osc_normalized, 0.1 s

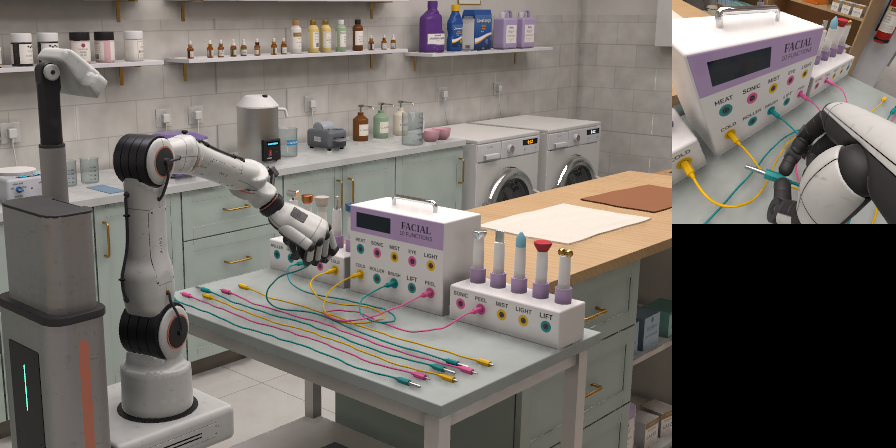R 600 78 116, 36 24 -90, 44 -89 -6, 0, tips 25 52 155, 27 78 157, 10 63 90, -15 61 80, -31 59 72. Base. Camera -1011 -1597 746, 69 69 -22, 70 -71 0

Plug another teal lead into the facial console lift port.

[0.038, -0.134, -0.036, -0.006, 0.006, -0.076, 1.00, 0.000, 0.000, 0.000, 0.000, 0.000, 0.000, 0.000, 0.000, 0.000, 0.000, 0.000, 0.000, 0.000, 0.000, 0.000, 0.000, 0.000, 0.000]
